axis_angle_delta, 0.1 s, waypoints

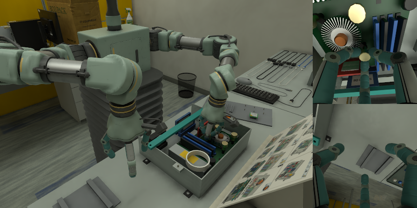R 496 -302 185, 0 0 -100, 1 -100 0, 87, tips 0 -52 147, 45 26 147, -45 26 147. L 514 62 65, -10 -1 -99, 39 -92 -3, 19, tips 0 17 146, 15 -9 146, -15 -9 146. Base. Camera 840 -519 587, -63 59 -51, 69 72 -2

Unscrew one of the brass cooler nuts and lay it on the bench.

right position: 0.0 0.0 0.0; rotation: -0.16 0.17 -0.97 0.9; gripper: 8.9; thumb: 0.0 0.0 0.0; index: 0.0 0.0 0.0; middle: -0.1 0.1 0.0
left position: 0.0 0.1 0.0; rotation: 0.10 0.01 0.99 49.2; gripper: 0.4; thumb: 0.0 -1.5 -0.7; index: -1.9 1.1 -1.1; middle: 1.7 1.2 -1.1
base: 0.0 0.1 0.0
